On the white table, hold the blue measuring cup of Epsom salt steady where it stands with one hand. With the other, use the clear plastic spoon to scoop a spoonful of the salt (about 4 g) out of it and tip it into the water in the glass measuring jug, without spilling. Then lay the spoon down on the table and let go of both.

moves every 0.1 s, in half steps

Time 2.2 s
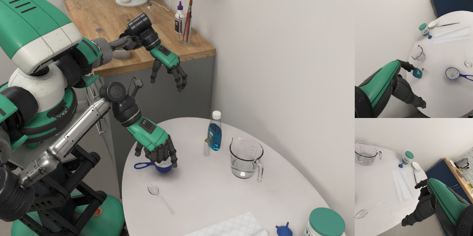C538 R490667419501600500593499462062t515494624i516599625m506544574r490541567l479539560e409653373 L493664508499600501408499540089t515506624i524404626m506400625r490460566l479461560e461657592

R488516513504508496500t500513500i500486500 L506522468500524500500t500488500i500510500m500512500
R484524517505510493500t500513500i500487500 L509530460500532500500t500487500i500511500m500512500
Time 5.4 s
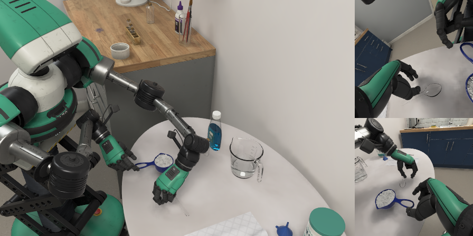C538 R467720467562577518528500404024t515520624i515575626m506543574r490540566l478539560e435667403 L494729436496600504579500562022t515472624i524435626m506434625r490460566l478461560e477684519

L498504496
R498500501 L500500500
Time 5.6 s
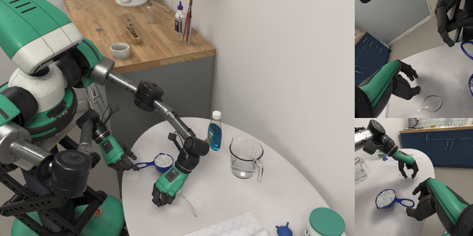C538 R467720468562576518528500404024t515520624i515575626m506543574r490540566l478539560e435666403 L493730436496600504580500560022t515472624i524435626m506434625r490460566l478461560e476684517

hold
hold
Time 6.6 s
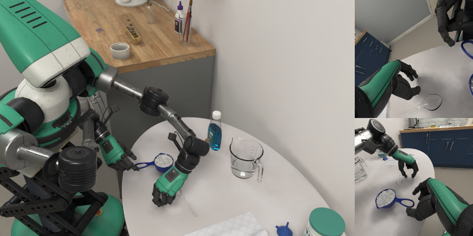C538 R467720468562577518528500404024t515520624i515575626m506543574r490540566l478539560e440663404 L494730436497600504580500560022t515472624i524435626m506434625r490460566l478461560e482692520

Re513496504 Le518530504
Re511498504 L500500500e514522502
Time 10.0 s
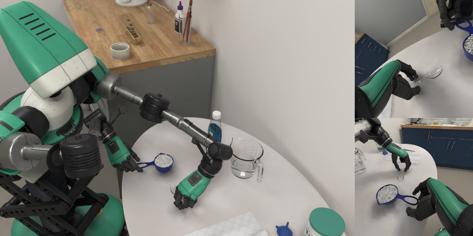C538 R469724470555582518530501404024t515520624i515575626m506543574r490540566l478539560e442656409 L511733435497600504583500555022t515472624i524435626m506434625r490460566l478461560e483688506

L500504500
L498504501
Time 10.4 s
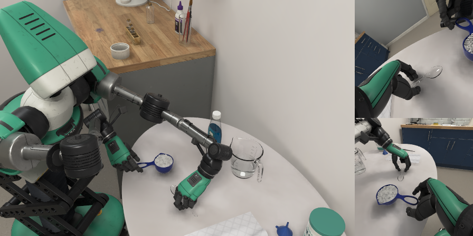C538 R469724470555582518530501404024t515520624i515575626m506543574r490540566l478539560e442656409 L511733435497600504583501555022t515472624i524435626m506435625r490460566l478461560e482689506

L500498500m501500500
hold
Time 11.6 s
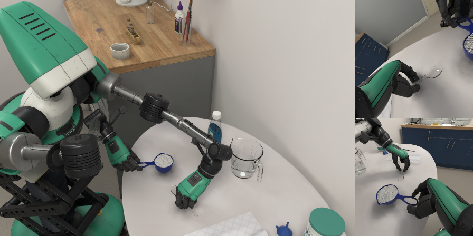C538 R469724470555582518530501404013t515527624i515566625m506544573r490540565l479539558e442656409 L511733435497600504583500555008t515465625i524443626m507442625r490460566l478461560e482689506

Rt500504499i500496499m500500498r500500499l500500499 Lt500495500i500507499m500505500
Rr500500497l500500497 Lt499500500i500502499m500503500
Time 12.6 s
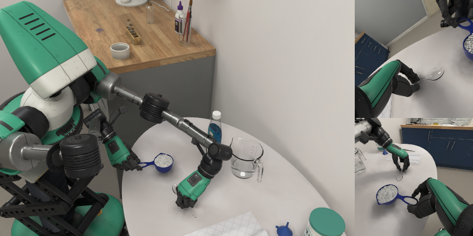C538 R469724470555582518530501404012t515528624i515565625m507544567r490541560l479540554e442656409 L511733435497600504583500555004t515465625i524447626m506444626r490460560l479460555e482689506

L501496502
L501490502r499499499l500500499
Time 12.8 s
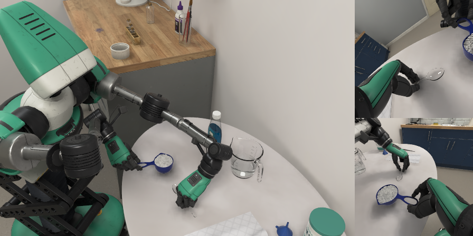C538 R469724470555582518530501404012t515528624i515565625m507544567r490541560l479540554e442656409 L511733435497600504583500555004t515465625i524447626m507444626r490460560l479460554e482689506

L500478500
L497470499
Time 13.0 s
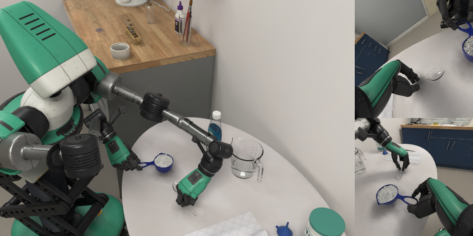C538 R469724470555582518530501404012t515528624i515565625m507544567r490541560l479540554e442656409 L511730435497600504583500555004t515465625i524447626m507444626r490459559l478460554e483688506

L497470499
L500476500
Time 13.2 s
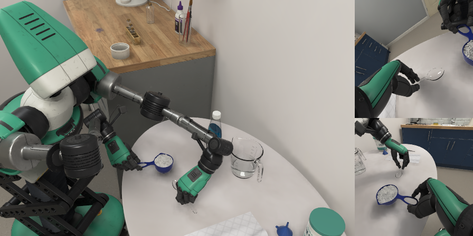C538 R469724470555582518530501404012t515528624i515565625m507544567r490541560l479540554e442656409 L511727435497600504583500555004t515465625i524447626m507444626r490459559l478460554e483687507

L500486500
hold
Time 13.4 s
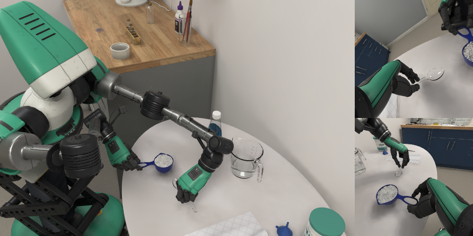C538 R469724470555582518530501404012t515528624i515565625m507544567r490541560l479540554e442656409 L511726435497600504583500555004t515465625i524447626m507444626r490459559l478460554e483686506

hold
L501498502
L498492505496500497500
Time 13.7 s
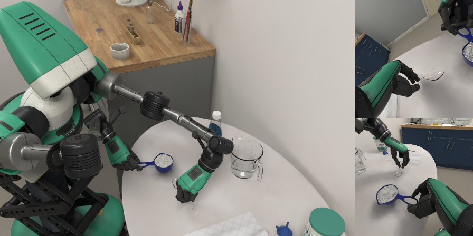C538 R469724470555582518530501404012t515528624i515565625m507544567r490541560l479540554e442656409 L511726435497600504583500555004t515465625i524447626m507444626r490459559l478460554e483686506

L495482512492498493500
L490468521483498488500
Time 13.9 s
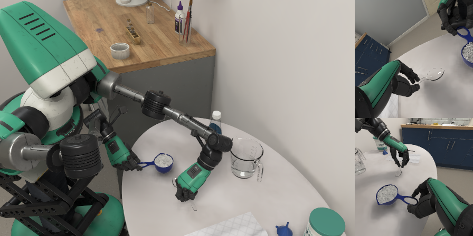C538 R469724470555582518530501404012t515528624i515565625m507544567r490541560l479540554e442656409 L511725436499600502583500556004t515465625i524447626m507444626r490459559l478460554e484688511

L487456529477498485500
L484448535471498483500
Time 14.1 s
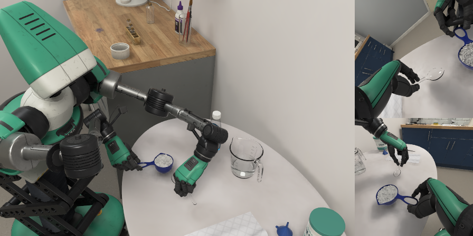C538 R469724470555582518530501404012t515528624i515565625m507544567r490541560l479540554e442656409 L510720438505600493583499556004t515465625i524447626m507444626r490459559l478460554e486691520

L481448538471498481500
L479450539470498479500e502520593
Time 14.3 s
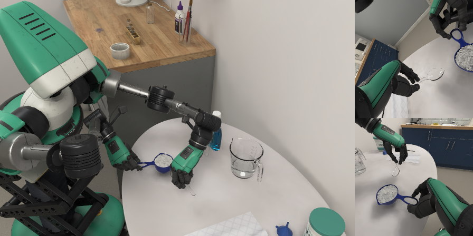C538 R469724470555582518530501404012t515528624i515565625m507544567r490541560l479540554e442656409 L508715442512598483582500557004t515465625i524447626m507444626r490459559l478460554e487694529

L481454538468500480500e495518589
L481460538468500480500
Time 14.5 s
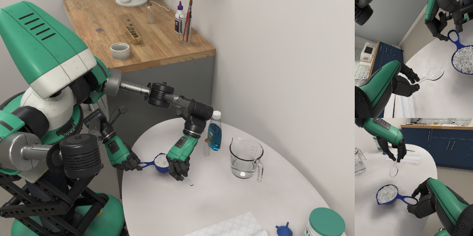C538 R469724470555582518530501404012t515528624i515565625m507544567r490541560l479540554e442656409 L506710445520594472582500558004t515465625i524447626m507444626r490459559l478460554e487695539

L481468538470498479500
L481472538470498479500
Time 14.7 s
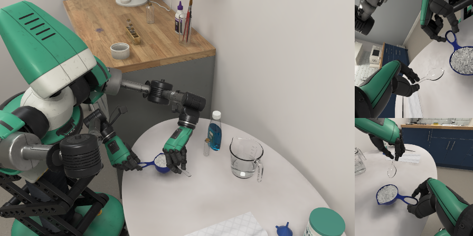C538 R469724470555582518530501404012t515528624i515565625m507544567r490541560l479540554e442656409 L505706449527588462581500558004t515465625i524447626m507444626r490459559l478460554e485698548

L481476538469498482500
L481480538469498482500
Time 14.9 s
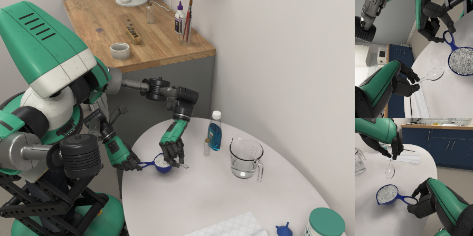C538 R469724470555582518530501404012t515528624i515565625m507544567r490541560l479540554e442656409 L503703453534581453581501559004t515465625i524447626m507444626r490459559l478460554e482700556

L482486536470500479500
L483490533472500480500
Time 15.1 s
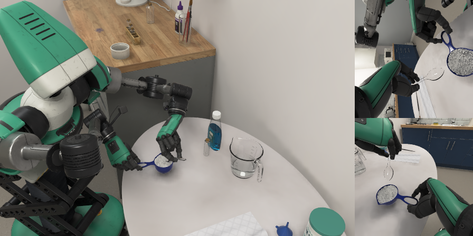C538 R469724470555582518530501404012t515528624i515565625m507544567r490541560l479540554e442656409 L501701456540573444581501559004t515465625i524447626m507444626r490459559l478460554e478703564

L487494531475498481500t502491498m500504498r500499500
L489496523480498487500
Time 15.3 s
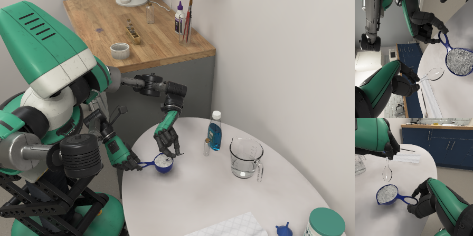C538 R469724470555582518530501404012t515528624i515565625m507544567r490541560l479540554e442656409 L500700459545565438580501560004t515465625i524447626m507444626r490459559l478460554e473704571

L492498515487500491500
L496498506
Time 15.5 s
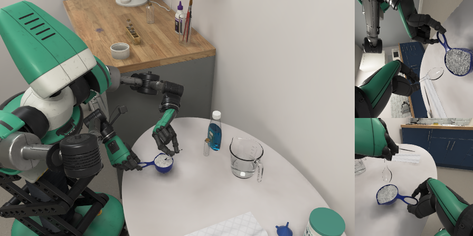C538 R469724470555582518530501404012t515528624i515565625m507544567r490541560l479540554e442656409 L499700461547560435580502560004t516465625i524447626m507445626r490458559l478460554e471705575

hold
hold
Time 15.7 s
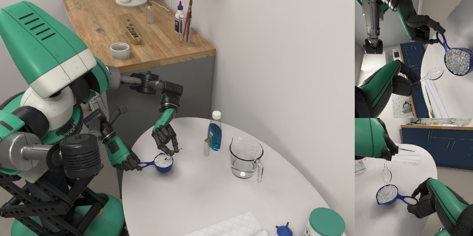C538 R469724470555582518530501404012t515528624i515565625m507544567r490541560l479540554e442656409 L499700461547559435580502560004t516465625i524447626m507445626r490458559l478460554e470705575

hold
L497508499
L496518500499502498500
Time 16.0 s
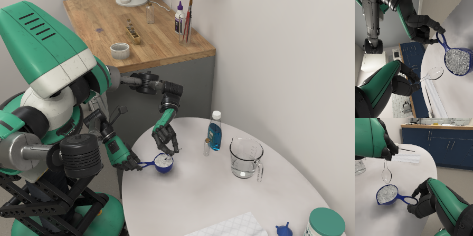C538 R469724470555582518530501404012t515528624i515565625m507544567r490541560l479540554e442656409 L499700461547559435580502560004t516465625i524447626m507445626r490458559l478460554e470705575

L494526501
L495530503
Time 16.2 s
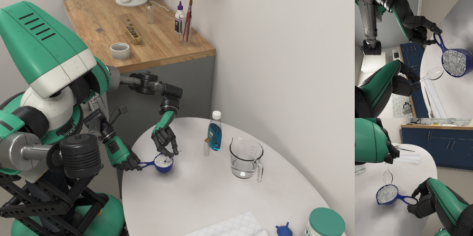C538 R469724470555582518530501404012t515528624i515565625m507544567r490541560l479540554e442656409 L498703461547558434581501559004t516465625i524447626m507445626r490458559l478460554e469706576

L492530506502500499500
L492528511505500502500
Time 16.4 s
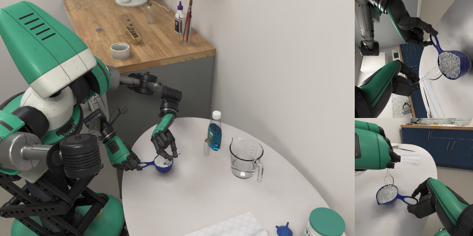C538 R469724470555582518530501404012t515528624i515565625m507544567r490541560l479540554e442656409 L498706461547558434581501559004t516465625i524447626m507445626r490458559l478460554e467707577

L493526513511500504500e498490510
L496526509515500508500
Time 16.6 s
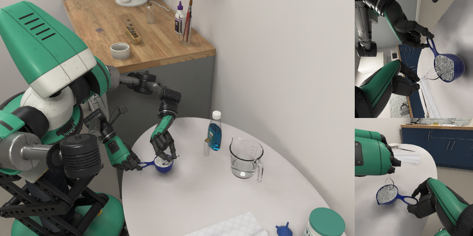C538 R469724470555582518530501404012t515528624i515565625m507544567r490541560l479540554e442656409 L497709463547561436581500559004t516465625i524447626m507445626r490458559l478460554e467706578

L498522505519500511500
L500520500522500513500
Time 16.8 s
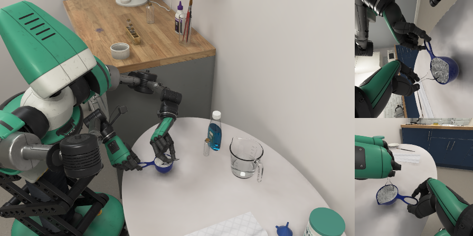C538 R469724470555582518530501404012t515528624i515565625m507544567r490541560l479540554e442656409 L496712464544567440581499559004t516465625i524447626m507445626r490458559l478460554e468705577

L501516497524500513500
L501512493524500513500
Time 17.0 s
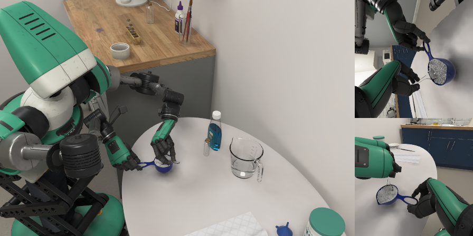C538 R469724470555582518530501404012t515528624i515565625m507544567r490541560l479540554e442656409 L496714464541574446581498559004t516465625i524447626m507445626r490458559l478460554e471705574

L503510492524500513500
L504508491524500513500
